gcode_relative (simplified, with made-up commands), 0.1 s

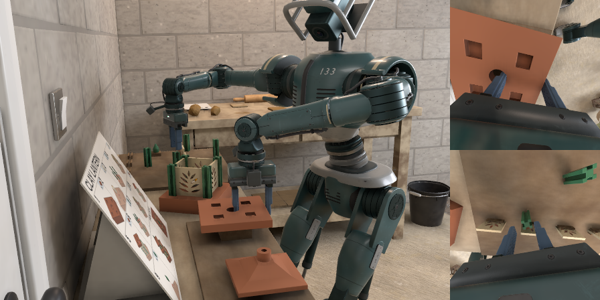R 369 -424 111, 1 0 -100, -9 -100 0, 38. L 464 146 65, 0 1 -100, -88 47 1, 67. Base. Camera 1089 965 479, -54 -81 -24, -83 56 -3

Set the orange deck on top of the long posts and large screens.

T2 G91 G1 X0.4 Y-0.2 Z0.0 A-0.4 B-0.3 C0.0 S53.8
